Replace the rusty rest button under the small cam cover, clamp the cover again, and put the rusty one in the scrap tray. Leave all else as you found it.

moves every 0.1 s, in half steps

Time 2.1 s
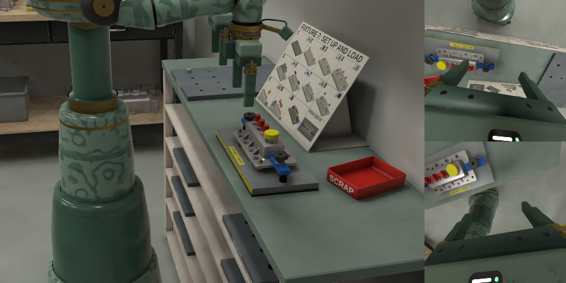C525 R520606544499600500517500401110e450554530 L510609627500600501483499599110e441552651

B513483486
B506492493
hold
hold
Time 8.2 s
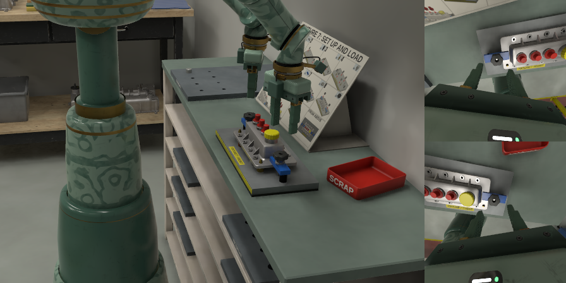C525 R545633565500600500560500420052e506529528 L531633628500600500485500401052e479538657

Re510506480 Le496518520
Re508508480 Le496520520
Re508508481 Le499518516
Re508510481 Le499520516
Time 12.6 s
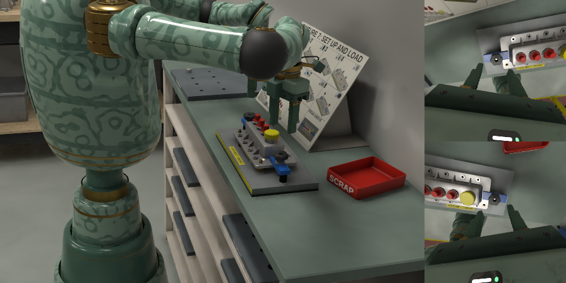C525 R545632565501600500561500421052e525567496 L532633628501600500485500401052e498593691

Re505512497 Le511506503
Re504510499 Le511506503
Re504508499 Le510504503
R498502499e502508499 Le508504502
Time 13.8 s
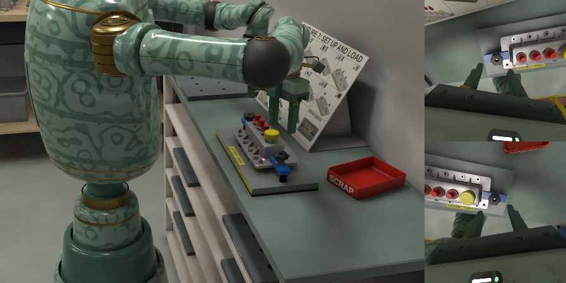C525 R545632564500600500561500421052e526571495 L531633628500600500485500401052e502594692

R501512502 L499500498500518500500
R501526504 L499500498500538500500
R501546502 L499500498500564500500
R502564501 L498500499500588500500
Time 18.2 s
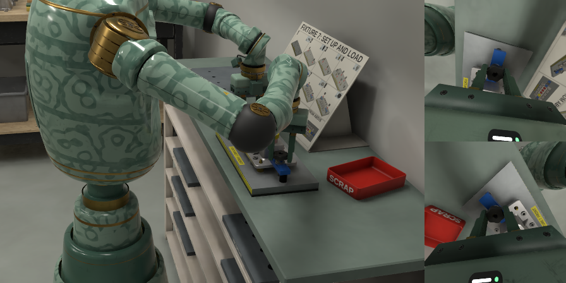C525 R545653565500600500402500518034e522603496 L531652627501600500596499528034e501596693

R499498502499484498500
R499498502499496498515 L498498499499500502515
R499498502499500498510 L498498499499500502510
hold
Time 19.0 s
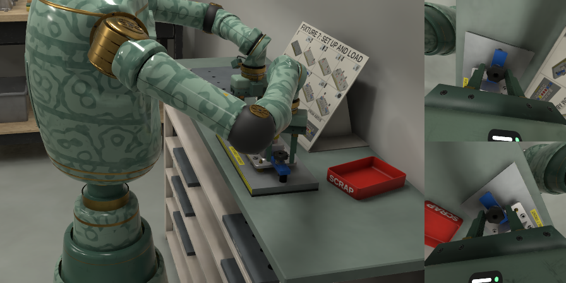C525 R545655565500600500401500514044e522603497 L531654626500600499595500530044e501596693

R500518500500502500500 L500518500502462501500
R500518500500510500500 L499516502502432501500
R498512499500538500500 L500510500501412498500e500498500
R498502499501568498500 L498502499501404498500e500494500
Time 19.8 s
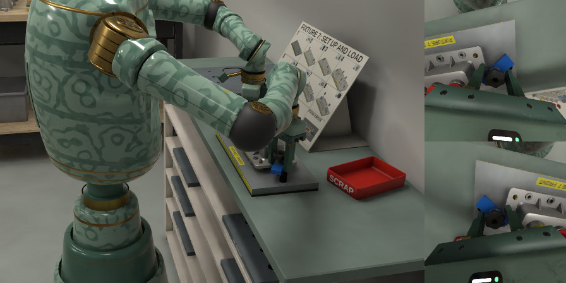C525 R546658565500600500441500581044e522602497 L531657626500600500513500599044e502593693

R498492499 L498496499498502499500
R498488499500502500500 L498494501498540499500
R498486499 L500488500500572500500
R500486500500504500500 L500482500500594500500
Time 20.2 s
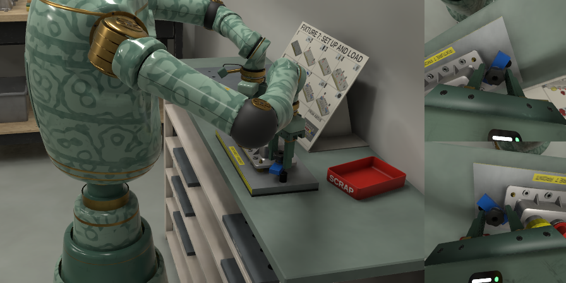C525 R545655565500600500445500583044e523600496 L531655626500600500548500588044e502593693

R500492500500536500500 L498486499500606500500e496516501
R500496500500570500500 L498494499498608499500
R501498498500592500500 L500500500498608501500
R503498497501600498500 L499500502500606500540
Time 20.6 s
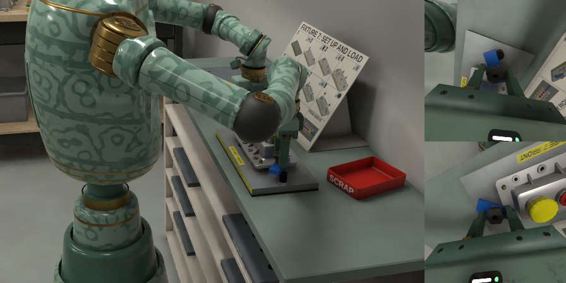C525 R546655565500600499497501600044e524597496 L531654627500600499597501524044e501597693

R507500496501592498500 L501500504500606500540
R510500495500576500500 L504500507498604499536
R507498496500546500500 L506500508498594499500e492522500
R502498499500516500540 L505500506500578500500e495520496
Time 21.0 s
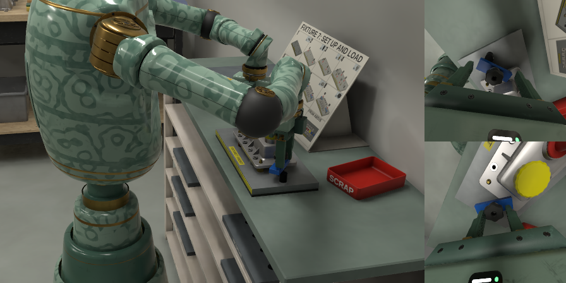C525 R548655564500600499543501590044e525595496 L532654628499600500588500452092e500601693

R500498500500502500540 L501498502500544500500
R498500499500500500540 L499498502501516498500
R498500499500500500515
hold
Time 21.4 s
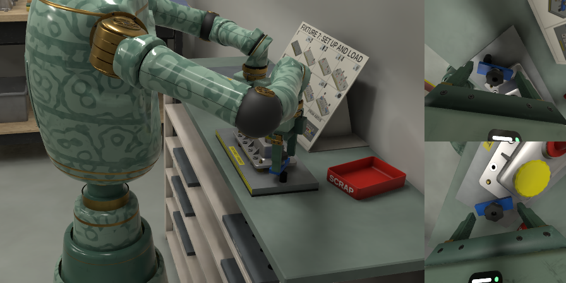C525 R547655564500600499543501590092e525595496 L532654628500600500580500441092e499603693

hold
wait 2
R498504499500498500500 L502504499
R498508499 L502510499
R500510500 L500514500
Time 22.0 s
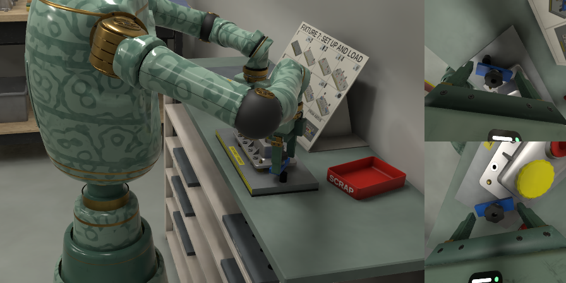C525 R547656564500600499542501591092e524595496 L533655628500600500581500441092e499603692

R500510500 L500512500
R498506499 L500506500498500499500
R498502499502500501478 L500502500498500499478
hold
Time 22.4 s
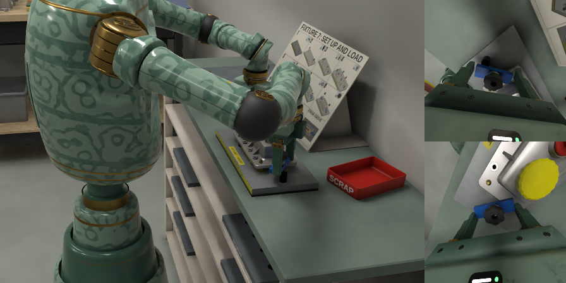C525 R547657564500600500542500591079e524596496 L533657628500600499581500441080e498605693

R500498500501502498500 L500500500500496500500
R498498499501512498500 L498498499500486500500
R499498498500528500500 L496498501500472500500
R497498497500552500500 L496498501500448500500
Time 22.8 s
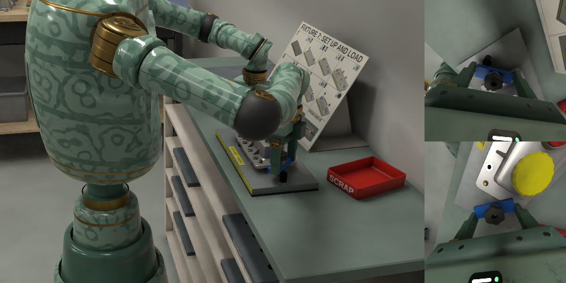C525 R547657564500600500552500586079e524596495 L532657629500600499587500450080e498604693

R495498496502572501500 L495498503502428501500
R493498496502580501500e498496493 L494498500502420501500
R495498496500578500500 L494500500502422501500
R495500496500560500500 L494502498500440500500
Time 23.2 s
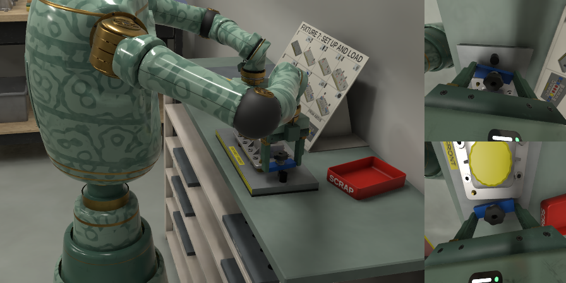C525 R546657563500600500592500538079e524595494 L531657629500600500599500511080e499601694

R497506497500538500500 L496506499500460500500
R498516499500520500500 L498518499500480500500e495514496
R498524499 L500524500e493522496
R498522499 L501520498500500500500
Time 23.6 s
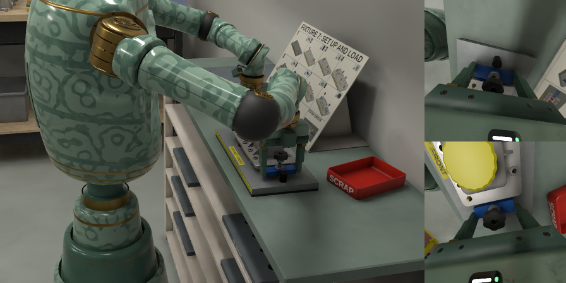C525 R546662563500600500597500526079e523596494 L531661629500600500597500524080e498603694

R498514499 L501514498
R500506500 L501506498
hold
L500500500
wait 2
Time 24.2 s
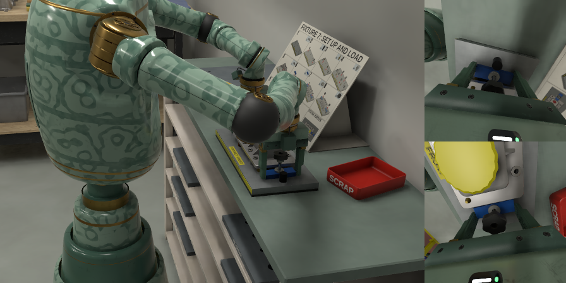C525 R546663563500600500597500526079e523597495 L531662629500600500597500524080e498604694

R501500498500500500515 L500500500500500500514
hold
R498500499
hold
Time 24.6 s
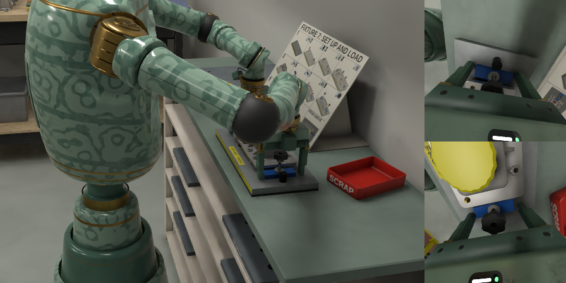C525 R546663563500600500597500526094e523597495 L531663629500600500597500524094e498604693

R498490499 L498492499
R500478500 L498480499
R499464502 L497460503
R496454505 L495438509
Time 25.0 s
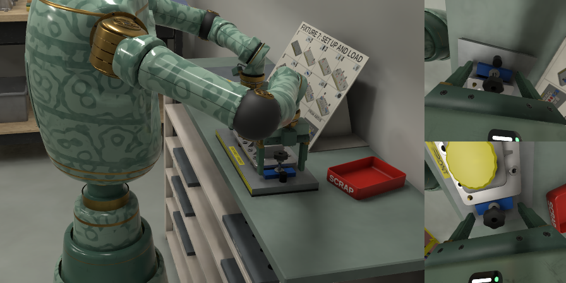C525 R546659563500600500597500526094e524594494 L531658629500600500597500524094e499601694

R492460525 L489428524
R484482560 L477430547500500500500
R477496589 L470448564
R473498603 L468474570
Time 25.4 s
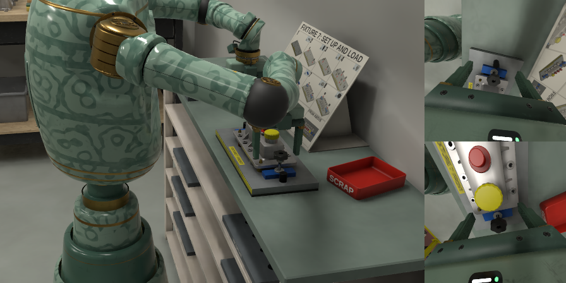C525 R543654575500600500597500526094e529592504 L526644638501600500597500524094e494591704

R473498603 L472490556
R475498595 L484498533
R481500569 L493500515
R490500534
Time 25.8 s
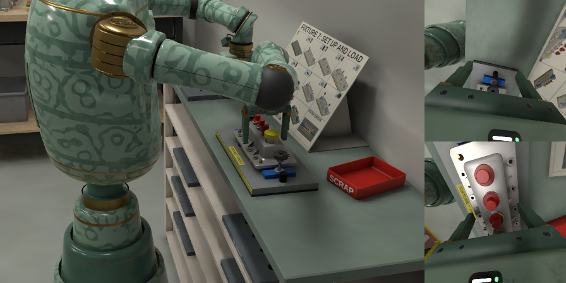C525 R537654595500600499597500526094e533591523 L523643647500600500597500524094e487590710

R497500510
hold
hold
hold
hold
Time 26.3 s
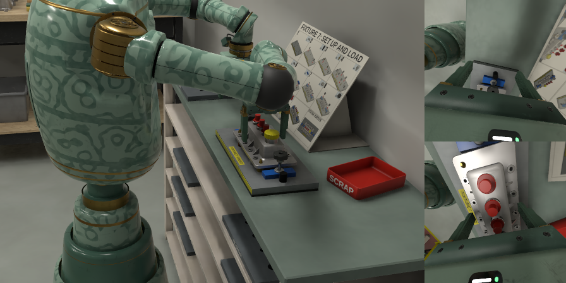C525 R537654596500600500597500526094e533592524 L523643647500600500597500524094e487589710

R498498499 L498498499
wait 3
R502498501
hold
hold
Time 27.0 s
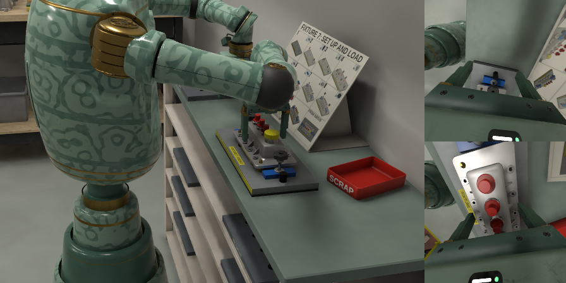C525 R537654596500600500597500526094e533592524 L523643647500600500597500524094e487589710

R499500502501502498460
R499500502501502498460
R498498499500500500460
R498498499500500500460
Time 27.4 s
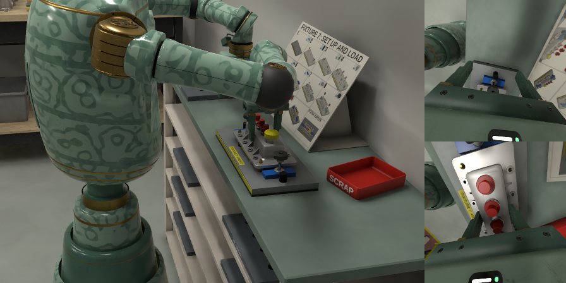C525 R537654596500600500597500525056e533592524 L523643647500600500597500524094e487589710

R500498500500500500490
R500488500500500500490
R500476500501500498490
R500466500
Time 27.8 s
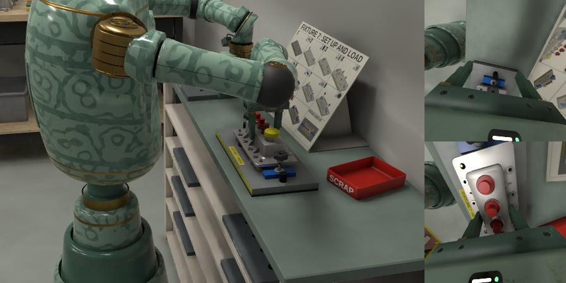C525 R538652596500600500597500525056e533590524 L523643647500600500597500524094e487589710

R494468498
R480474496
R461486490
R431494481e498500485
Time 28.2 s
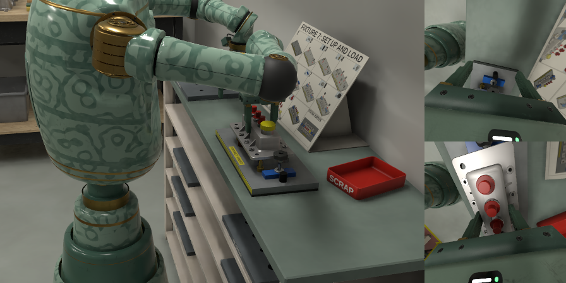C525 R533647595501600500597499525056e534587522 L523643647500600500597500524094e487589710

R408496472
R425496458
R458496439
R496496409 L501500496
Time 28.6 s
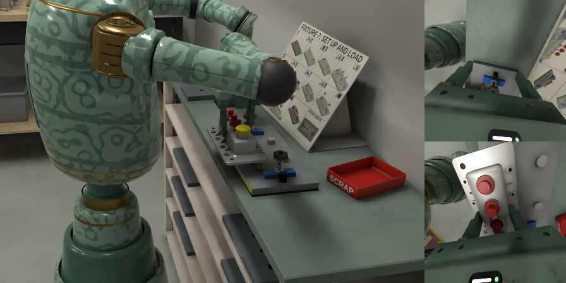C525 R519647588501600501597499525056e533586514 L522643647500600500597500524094e487589710

R521498381 L502500486
R531498369 L508500454e532510470
R532496366 L516502421
R534496368 L520504399
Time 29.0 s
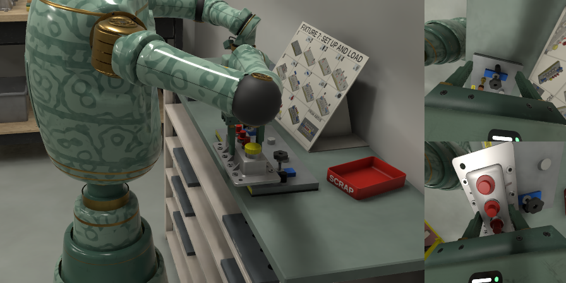C525 R524647559501600501597499526056e521586486 L525643637500600500597500524094e494591703

R535496364 L523504390
R534494366 L524502386
R533496370 L522502385e556506398
R539500393 L520502393e544506403
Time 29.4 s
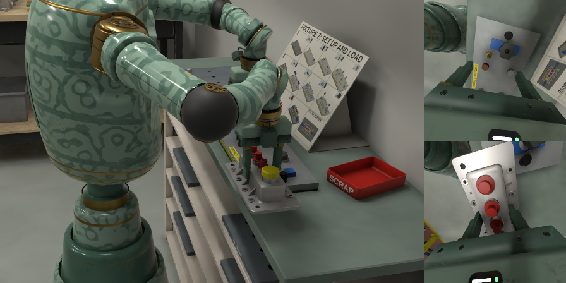C525 R532648530501600501597499526056e500583465 L530644613500600500597500524094e509591682

R548506423 L517502409e530506413
R580520472 L512500445
R603532510 L504500478
R589526523498500499500
